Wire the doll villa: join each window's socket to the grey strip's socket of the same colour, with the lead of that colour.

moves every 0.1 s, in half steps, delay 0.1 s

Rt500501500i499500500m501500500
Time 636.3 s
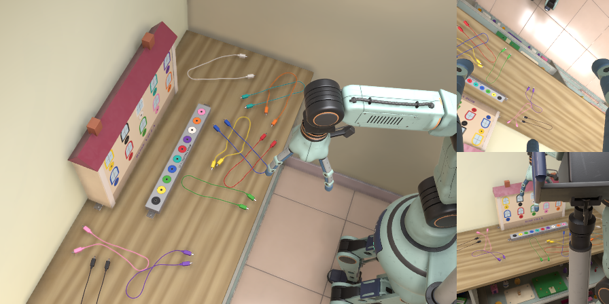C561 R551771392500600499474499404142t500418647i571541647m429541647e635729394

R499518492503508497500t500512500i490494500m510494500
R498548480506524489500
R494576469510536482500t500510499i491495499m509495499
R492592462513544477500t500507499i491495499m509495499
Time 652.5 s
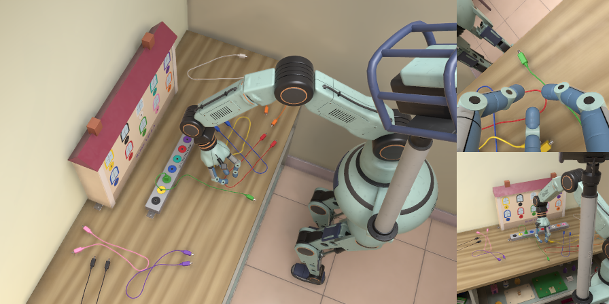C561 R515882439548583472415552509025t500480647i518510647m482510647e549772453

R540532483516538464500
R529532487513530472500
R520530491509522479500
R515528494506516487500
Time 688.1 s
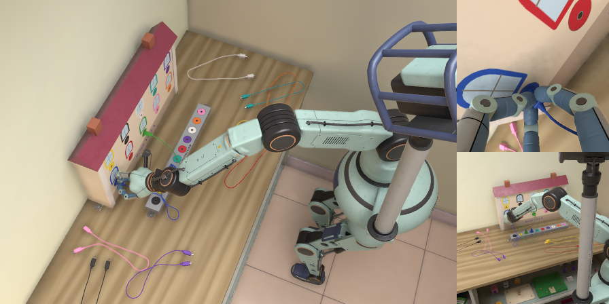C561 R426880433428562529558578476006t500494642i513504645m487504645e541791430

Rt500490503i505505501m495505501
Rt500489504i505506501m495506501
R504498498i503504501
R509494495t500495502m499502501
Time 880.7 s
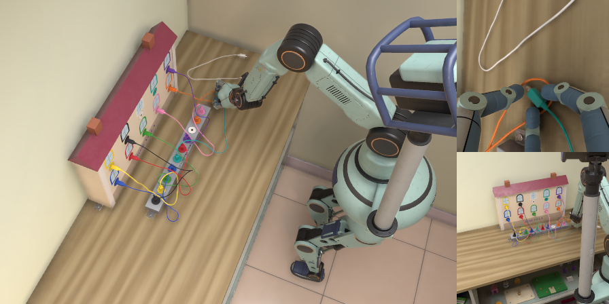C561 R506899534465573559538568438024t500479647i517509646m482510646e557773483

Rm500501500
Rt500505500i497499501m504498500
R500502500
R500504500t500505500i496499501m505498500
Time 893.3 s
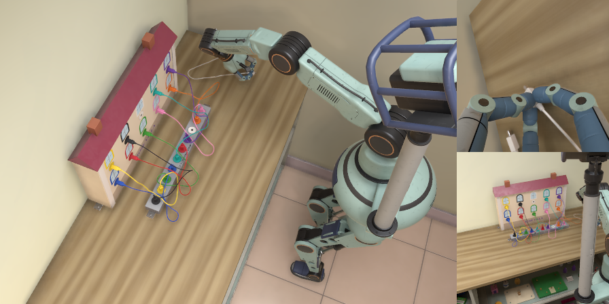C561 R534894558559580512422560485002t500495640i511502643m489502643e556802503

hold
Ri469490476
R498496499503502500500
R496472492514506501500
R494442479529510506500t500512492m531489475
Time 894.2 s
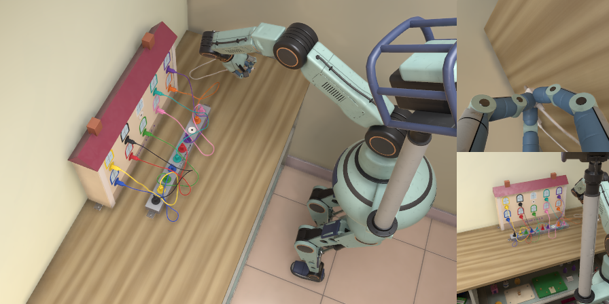C561 R532878551555578529417554510002t500495641i511502643m489503643e557781493

R466416421544516531500t500511493
R463422418542514534500m532489474
R456428418538514539500i467490474
R450432415533512542500m533490474
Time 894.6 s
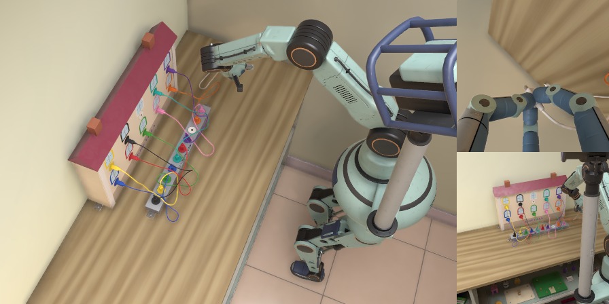C561 R523858533540575553409522536002t500495641i511502643m489503643e564758472

R446442414526510544500
R440452412522510546500t500510494
R432468413516510550500
R426486414512508549500i467490473m533489473
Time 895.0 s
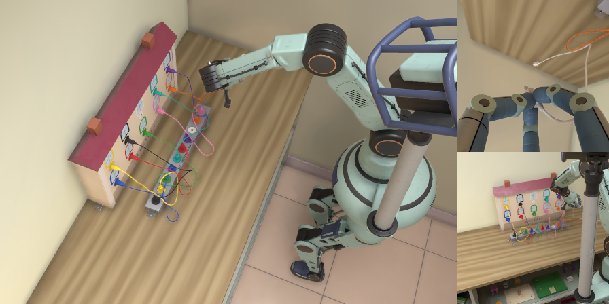C561 R510846514519574565412483544002t500495641i511502643m489503643e568750459

R422514421505508548500
R425540431499508548500i466490473
R432566447494508549500t500509494
R442588460489506548500
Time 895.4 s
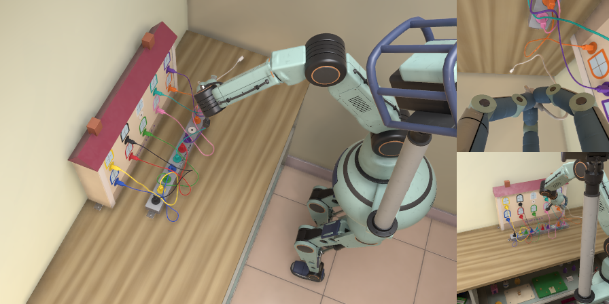C561 R493851498496574567427452548002t500495641i511502643m489503643e564753453

R456602475483506546500m534490472
R467610486479508542500i466491472
R478600495477508535500t500508495
R486588501477506528500
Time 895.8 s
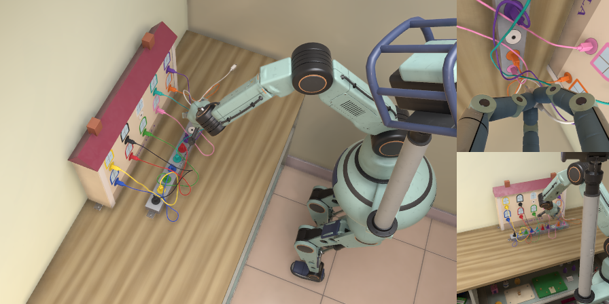C561 R484872492476577559448439559002t500495641i511503643m489503643e557761454

R492570504482504519500
R497552503488502511500
R500528503
R500508503497500503500m535490471
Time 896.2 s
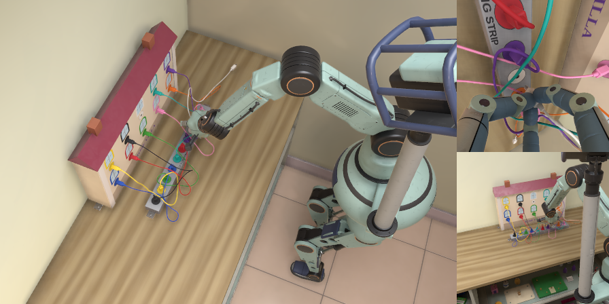C561 R481885492468580551457439567002t500495641i511503643m489503643e553766457

hold
Rt500507496i465491472m534490472
hold
R500500500
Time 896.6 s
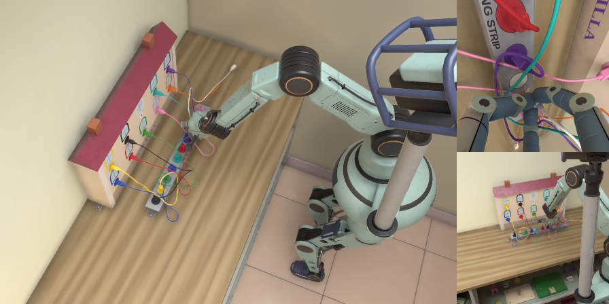C561 R481886492467580550458440568002t500495641i511503643m489503643e553766457

R502504501i465492472m535490471
R503510500t500507496
R503512500498500499500t500516489i470486476m530486476
R503512500
R502510501
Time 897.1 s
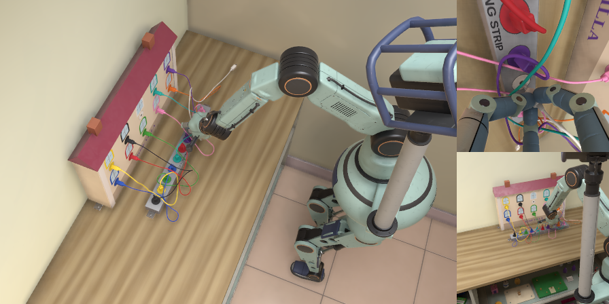C561 R482887492467580550458440568002t500495641i511503643m489503643e553767458

R502508501
R500506500
R500506500
R500506500
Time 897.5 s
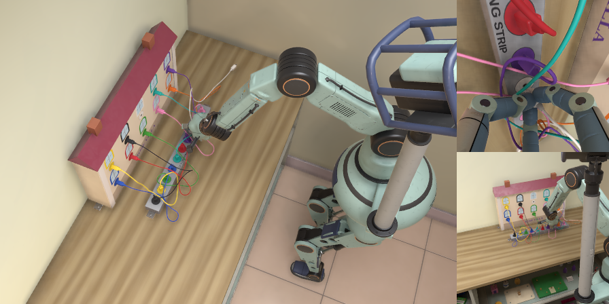C561 R482889492467580550457440568002t500496641i511502643m489502643e552768458

R500508500
R500510500
R499512502
R499514502
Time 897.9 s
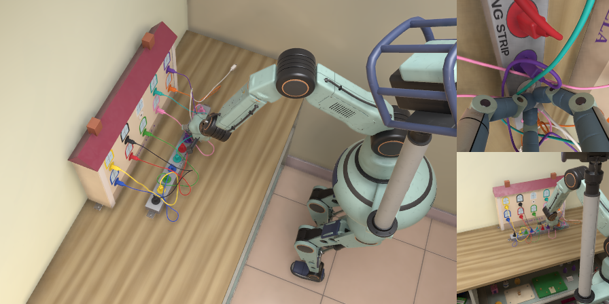C561 R482891492467580550458440568001t500496641i511502643m489503643e551769458

R499516502
R499520502
R499522502
R499520502
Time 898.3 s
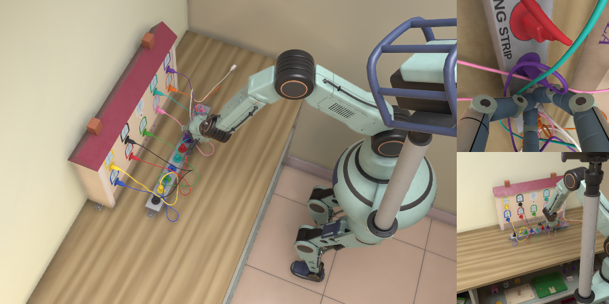C561 R482892492467580550458440568001t500497640i511503643m489503644e550770458

hold
hold
R499510502t500511493i472487479m528486479
R499500502t500500499i485494491m515494491
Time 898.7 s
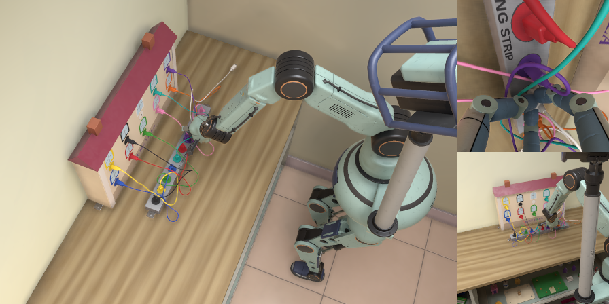C561 R482892492466580550458440568001t500497640i511503644m489504644e550770458

R499498502t500487505i501503501m499503501
R500498500t500483506i507508503m493507503
Rt500483506i508509503m493508503
Rt500492503i507508503m493508503
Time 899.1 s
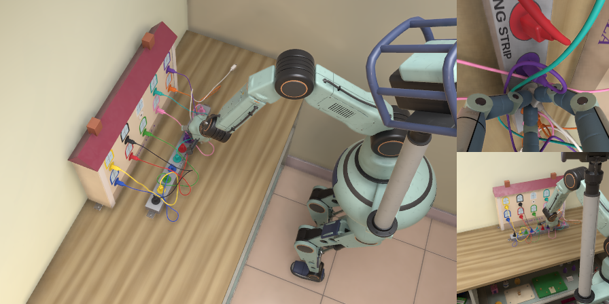C561 R482892492467580550457440568016t500483645i514507645m485507645e551770458

R501496498i503503501m497503501
R504492495i501500500m499500500
R509478495t500497501i499499499m501499499
R515462494t500499500
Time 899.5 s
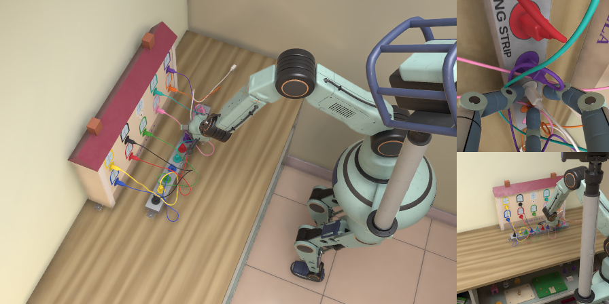C561 R483890492467580550457440568027t500479647i519511647m481511647e552767457

R520454504504494495500
R524456515512490489500t500501499
R526464529519482480500
R527470540525476469500t500501500
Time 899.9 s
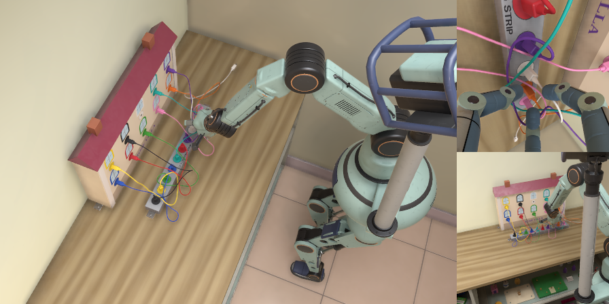C561 R487881494468579553450439562026t500479646i518511646m482510646e558760457

R528476551527472460500
R529482560528468453500
R528488567526468449500
R527492568523468447500
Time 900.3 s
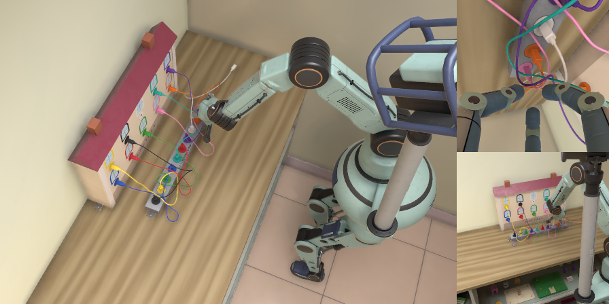C561 R494876506479575562422449536025t500480647i518511646m482510646e559760461

R525496567517468444500
R525500567513470443500
R526504570511470442500
R526506570507470441500
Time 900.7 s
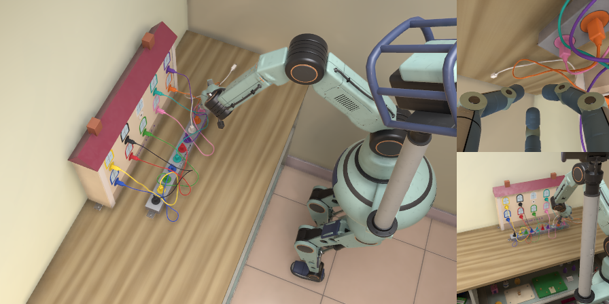C561 R500875521495573568402483511025t500480647i518511646m482510646e557764467

R523508570501472442500
R522510567497472441500
R522514567494470441500
R521516566488470441500
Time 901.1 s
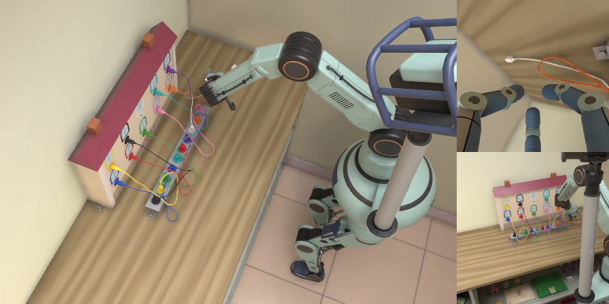C561 R505877536512571569404527489025t500480647i518511646m482510646e554771474

R520520568484472443500
R519522565480472445500
R520526560478472448500
R518528554475472454500
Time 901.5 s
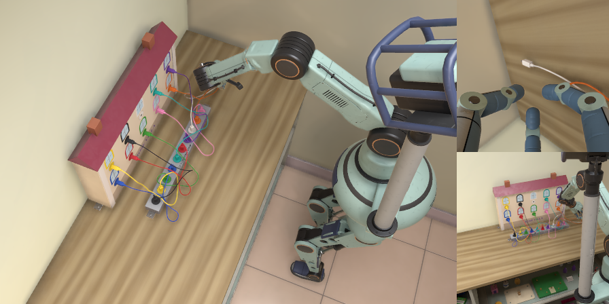C561 R510881548526572565424557468025t500480647i518511646m482510646e552779481

R515528545478476461500
R512528536481480469500
R509528523485484477500
R507526516489490486500
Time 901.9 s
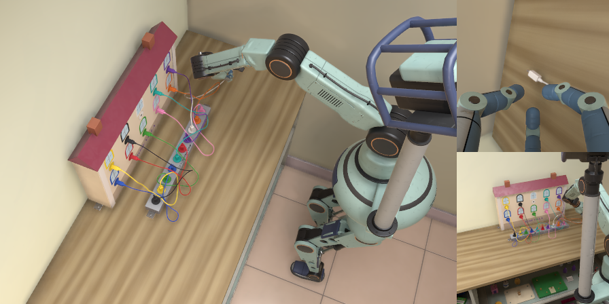C561 R513888559538573557453568445025t500480647i518511646m482511646e550791489

R505516509
R500506503500498497500
hold
R498500499500500500500
